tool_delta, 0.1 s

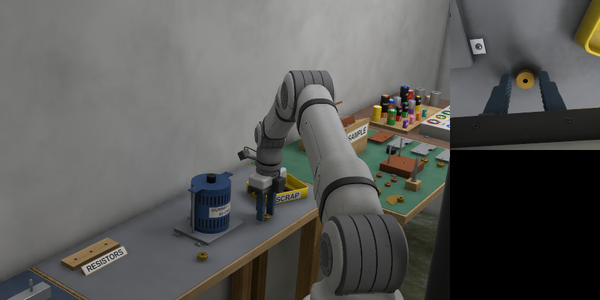R 138 783 1526, 0 100 0, 62 0 79, 35. Camera 1603, 1 37 93, 100 -4 0

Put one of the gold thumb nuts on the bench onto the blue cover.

R500500503500500500500
